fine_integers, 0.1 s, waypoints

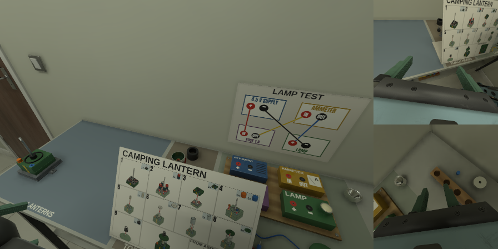R 528 -554 138, 47 -33 -82, -57 -82 0, 38. L 201 448 199, 76 -37 -53, -45 -89 -3, 110. Base. Camera 135 27 628, 77 25 -58, 31 -95 0
52810,-55367,13815,27005,-8495,8504,3813,20097,44755,19918,25126,-6276,14034,11000,0,0,0

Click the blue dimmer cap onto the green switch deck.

51751,-61634,9297,26125,-9979,8265,3813,20104,44750,19915,25130,-6276,14030,11000,-2,-24,-3
